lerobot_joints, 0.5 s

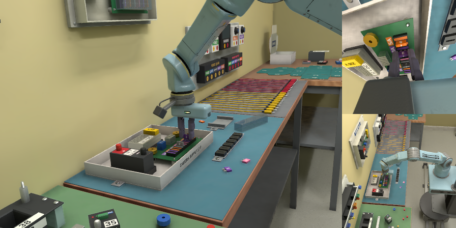R joints -35 56 -40 93 30 57 51, 612 97 45, 0 0 -100, -100 1 0, 17. Torso joints 518. Base. Camera 230 855 342, 47 -84 -27, -88 -47 -6
{"j1.pos": -34.5, "j2.pos": 55.5, "j3.pos": -39.9, "j4.pos": 93.1, "j5.pos": 30.0, "j6.pos": 56.6, "j7.pos": 51.4, "grip.pos": 24, "t1.pos": 517.7, "forward.pos": 0.0, "left.pos": 0.0, "turn_left.pos": 0.0}

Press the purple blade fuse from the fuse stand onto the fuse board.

{"j1.pos": -34.1, "j2.pos": 56.8, "j3.pos": -39.0, "j4.pos": 93.3, "j5.pos": 31.4, "j6.pos": 55.0, "j7.pos": 51.2, "grip.pos": 0, "t1.pos": 517.0, "forward.pos": 0.0, "left.pos": 0.0, "turn_left.pos": 0.0}
